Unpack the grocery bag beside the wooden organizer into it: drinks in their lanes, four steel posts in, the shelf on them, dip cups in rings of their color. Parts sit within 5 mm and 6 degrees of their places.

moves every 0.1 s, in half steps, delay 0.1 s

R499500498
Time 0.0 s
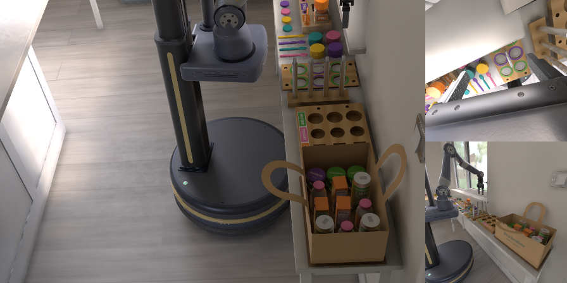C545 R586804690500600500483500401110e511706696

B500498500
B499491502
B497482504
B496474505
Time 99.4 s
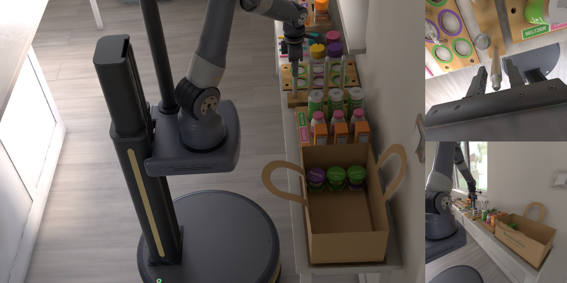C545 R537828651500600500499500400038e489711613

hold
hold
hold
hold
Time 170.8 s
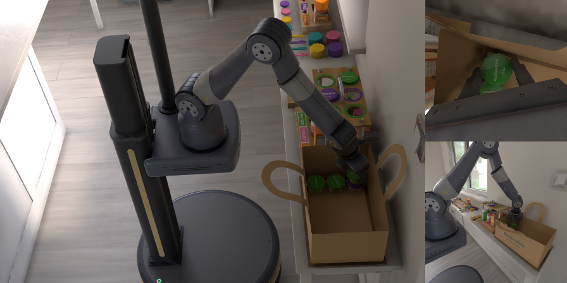C545 R576847547530594517549500413057e511725560

R498414501
R498392504500498500500
R499382514500494500500
R502380527500486500500
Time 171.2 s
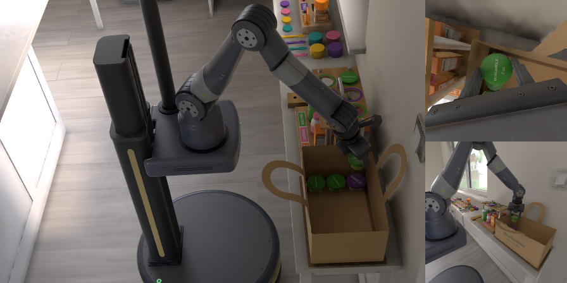C545 R576828547530594517550500413057e503718564

R503390549500474500500
R504406565500464500500
R504438570500462500500
R503462563500464500500
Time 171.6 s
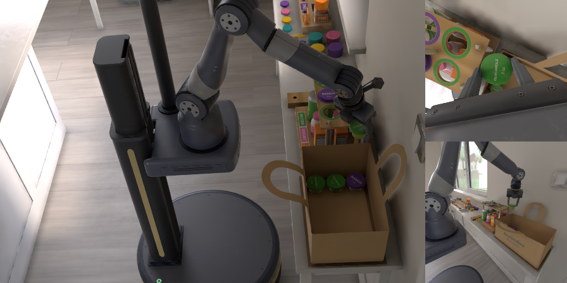C545 R577805561525594523570499429057e492710573

R503476561503468501500
R502484562503466501500
R503494572500460500500
R503504580500458500500
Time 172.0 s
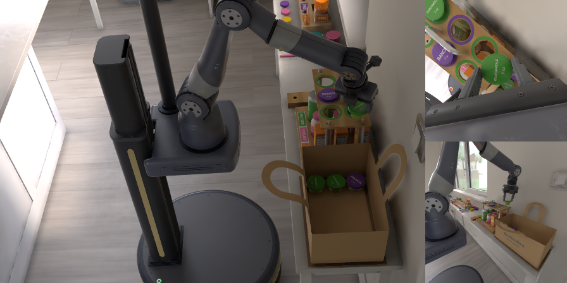C545 R578801573518594529585500447057e493709576

R502520559502468499500
R499528531502484499500
R499520510500494500500
hold
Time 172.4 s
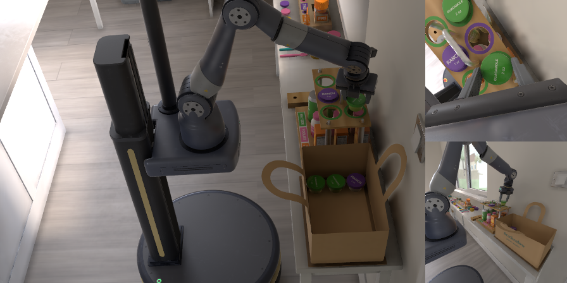C545 R578806584512594532594500465057e497711579

hold
hold
R499502498
R499506498
R499510498
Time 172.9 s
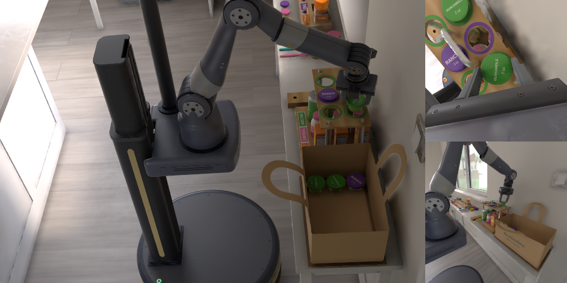C545 R578807584512594532594500465057e498711579

R499514498
R499516498
R499516498
R498518501
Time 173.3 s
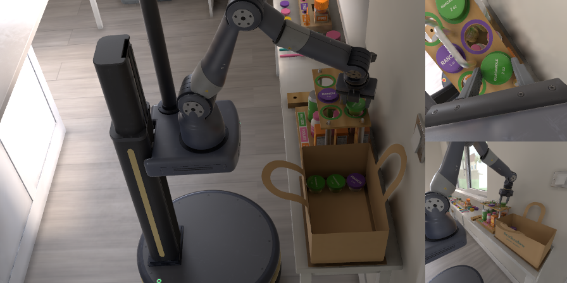C545 R578810584512594532594500465057e499712579

R498518501
R497518499
R499516498
R499510498
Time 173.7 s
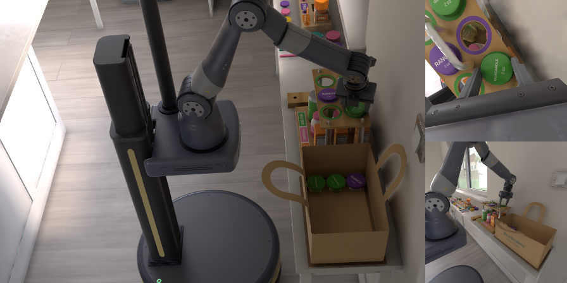C545 R578815584512594532594500465057e501713578

hold
hold
hold
R498500501500500500510
R498500501500500500507
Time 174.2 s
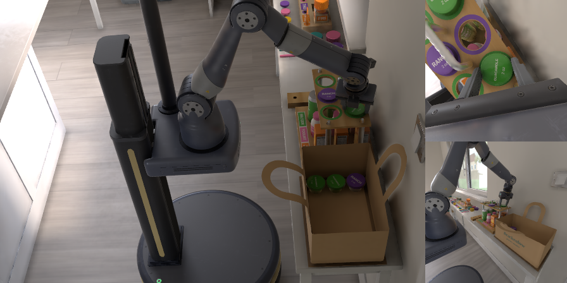C545 R578815584512594532594500465057e501713578

hold
hold
hold
hold
R499474498
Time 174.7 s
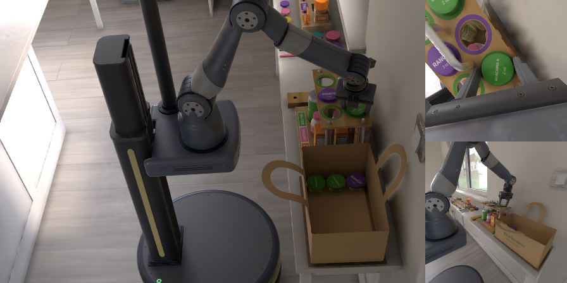C545 R578815584512594532594500465064e501713578

R498448497500502500500
R491432489497512502500
R483430480491526505500
R469452460485550509500
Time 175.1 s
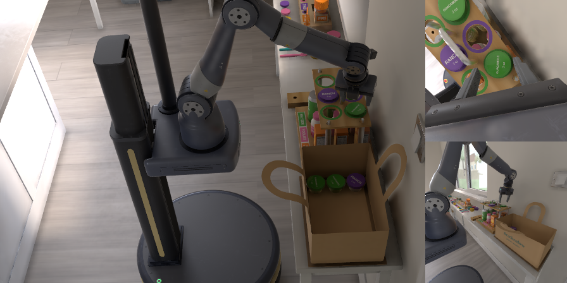C545 R577802582513595528590500456064e494709580

R455482443477570516500
R446504437478580522500
R443518436480584526500
R442526437482586529500
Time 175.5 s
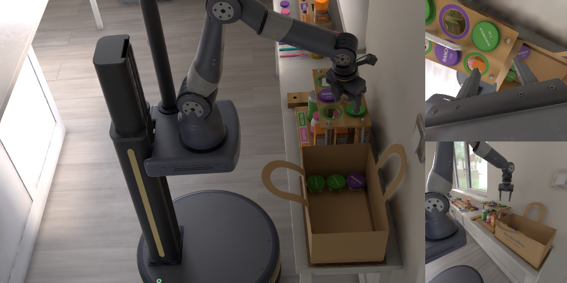C545 R566802568508600506550501414064e487707581

R438530439488586530500
R438534442493584532500
R440538445499584533503
R441550447506586534500
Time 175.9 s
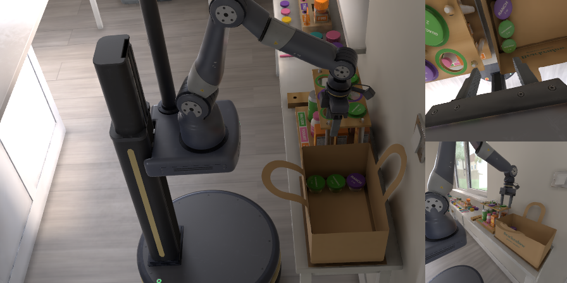C545 R553809555485599503487501401066e492709576

R445566454508580530500
R459590466508560521500
R474610480505536513500
R488618491504518507500
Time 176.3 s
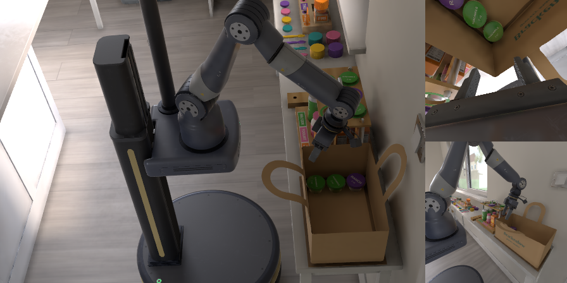C545 R544829548472594519444500417067e503717564

R497610499
R500588500
R500558500
R498526501
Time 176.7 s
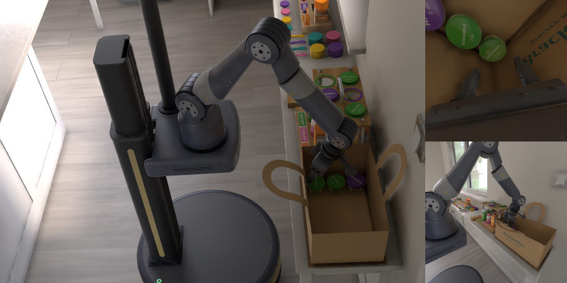C545 R543848547472594520442500419067e513727558

R498508501
hold
hold
hold
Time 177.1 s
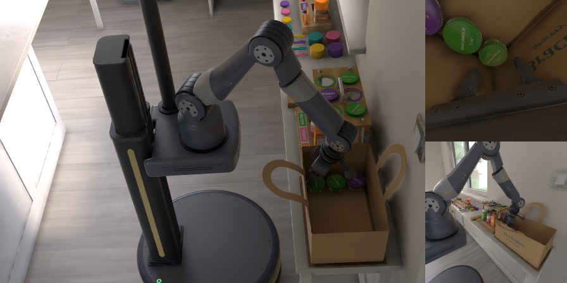C545 R543850547472594520442500419067e514727558

hold
hold
hold
hold
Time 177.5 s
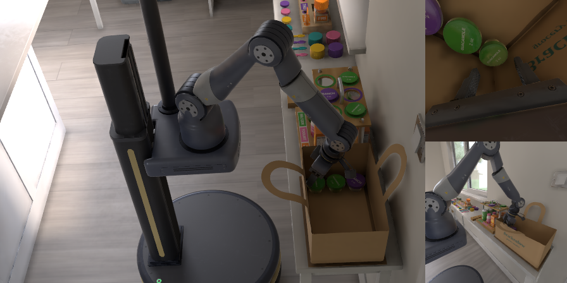C545 R543850547472594520442500419067e513727558

R498502501
R498518501
R499534503
R501536502
R500528500
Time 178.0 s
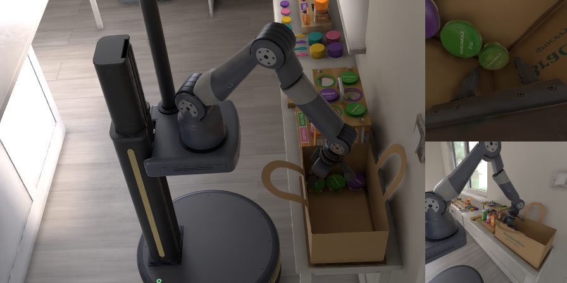C545 R543855548472594520442500419067e517730557

R498516501
hold
hold
R498498501500500500489
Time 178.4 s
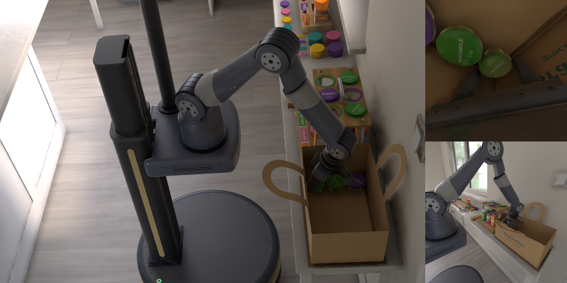C545 R543858548472594520442500419067e518732557

hold
hold
R499500498500500500497
hold
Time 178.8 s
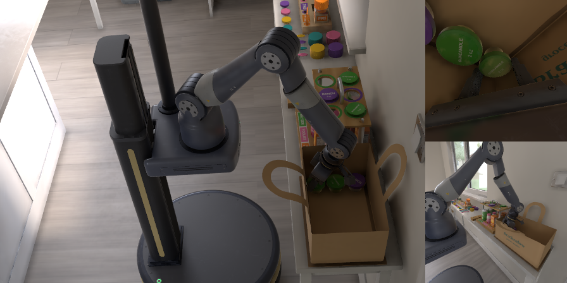C545 R543858548472594520442500419057e518732556

hold
R498500501500500500496
R498500501500500500509
hold
hold
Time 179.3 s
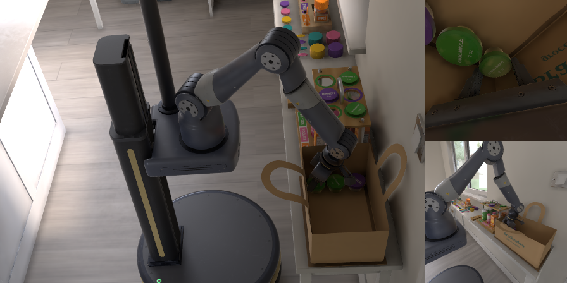C545 R543858548472594520442500419057e518732556

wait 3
R500474500
R500444500
R497408499
R497386499
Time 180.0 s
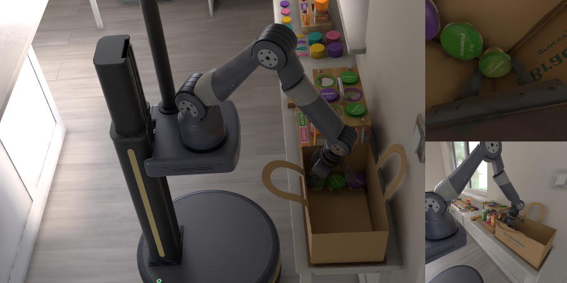C545 R544852548472594520442500419057e515728558

R499372503
R501374509500500500500
R505376527
R510386548
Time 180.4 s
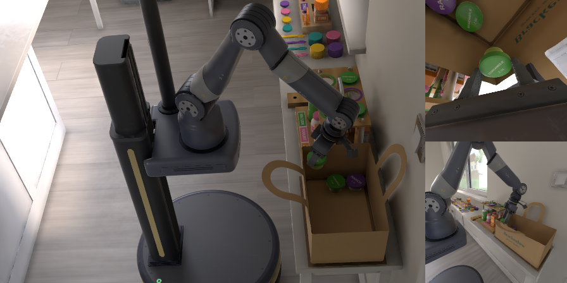C545 R544825548473594520442500419057e501716565

R515406577
R521430599
R525452613
R526468622
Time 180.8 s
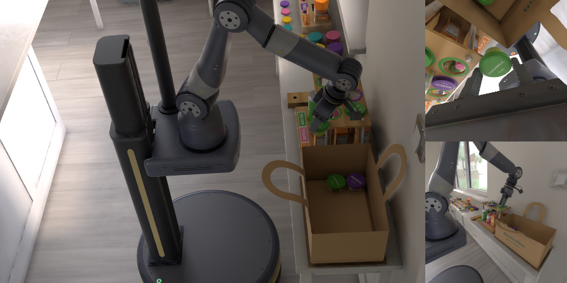C545 R547804564472594520442500419057e492709575

R527478624
R527480621
R527486624
R527494624
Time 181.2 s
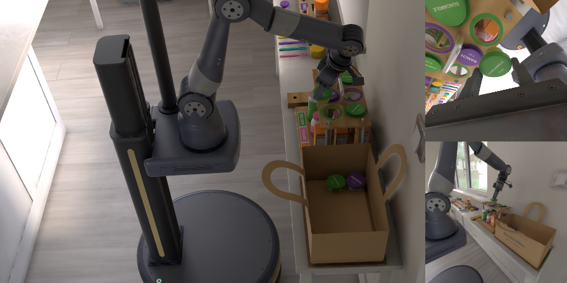C545 R553798595472594520442500418057e493709587

R526510619
R523526602
R516538570
R508540533
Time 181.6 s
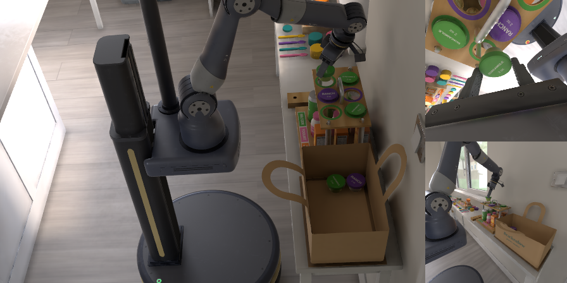C545 R558800617472594520442500418057e497711593

R503526510
R500510500
hold
hold
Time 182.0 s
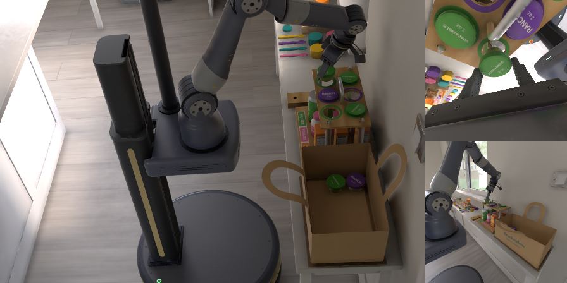C545 R559806622472594520442500419057e501713595

R499502498
R497506499
R497510499
R497514499
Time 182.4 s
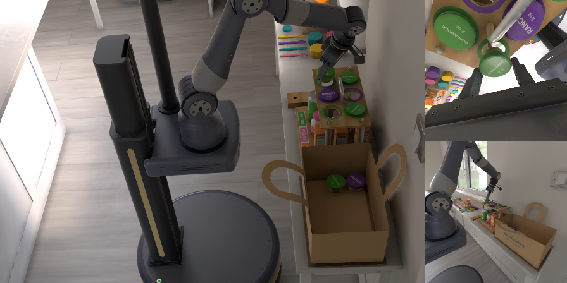C545 R559807622472594520442500419057e501713595

R499516498
R499518498
R499518498
R499518498
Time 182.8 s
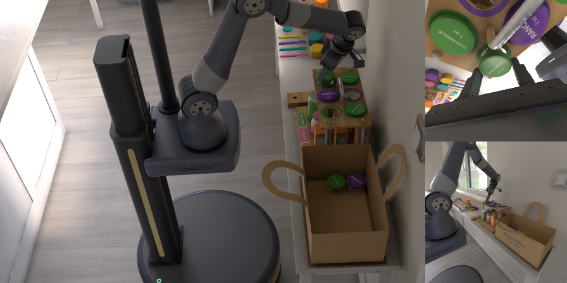C545 R559811622472594520442500419057e503714596

R499518498
R497516499
R497510499
hold
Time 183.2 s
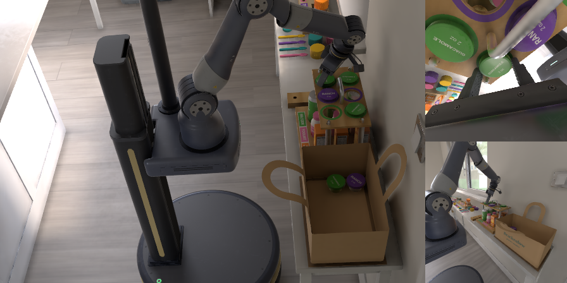C545 R559815622472594520442500419057e504715596

hold
hold
R499498498500500500510
R499498498500500500507
hold
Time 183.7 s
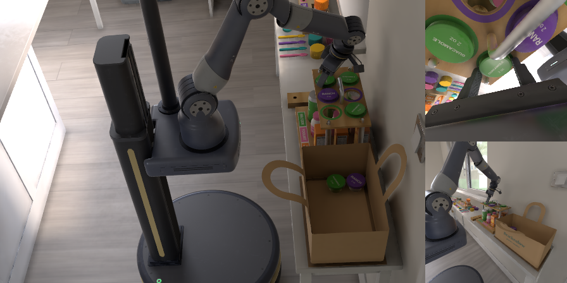C545 R559815622472594520442500419064e504715596

hold
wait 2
R498476497
R498448489499502498500
R497428464499504498500
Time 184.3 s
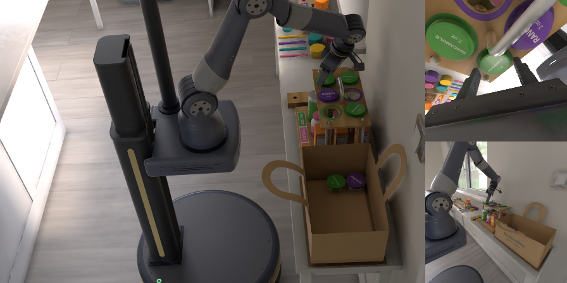C545 R559812621472594520442500419064e504715596

R498424438499506498500
R499442408498508497500
R497468388496510498500
R497490385496512498500
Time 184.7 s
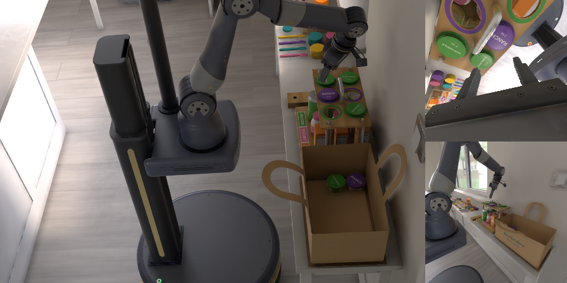C545 R559798602476595520437501423064e495710588

R498506394496512498500
R499510419496508498500
R498510438497506499500
R497516437497506499500
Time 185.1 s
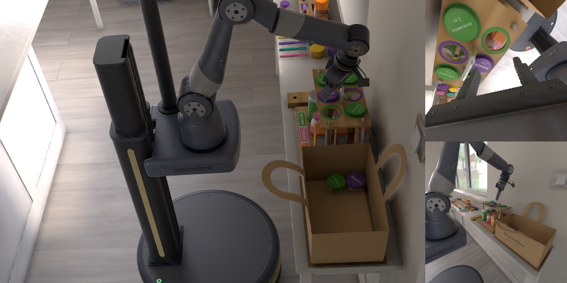C545 R559799585479596520432500427064e494709583

R499524419498508497503
R499538401498510497500
R499552392496510498500
R498568399495510496500
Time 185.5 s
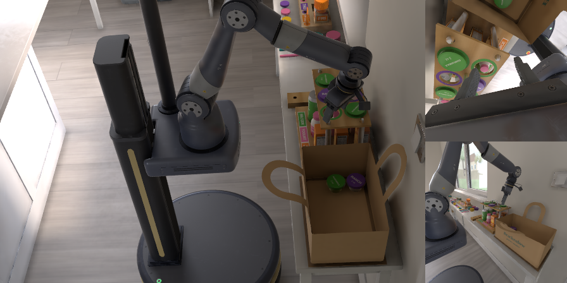C545 R559808563482596520426500432067e498712574

R497582413496508498500
R497600437496506498500
R500614461496504498500
R500618481
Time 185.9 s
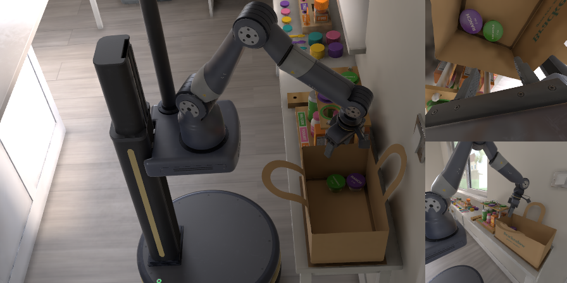C545 R559826549484597519423500436067e504717566

R499612494
R498586501
R498556501
R498526501
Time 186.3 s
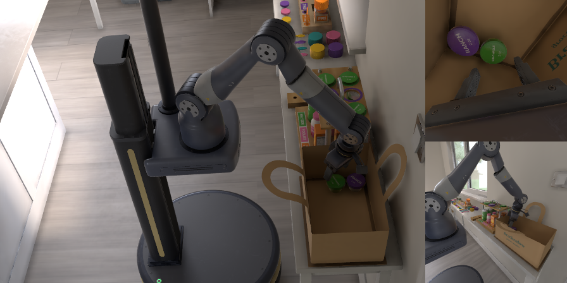C545 R559849547485597519423500436067e516729560

R498506501
hold
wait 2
R500518500
R500536500
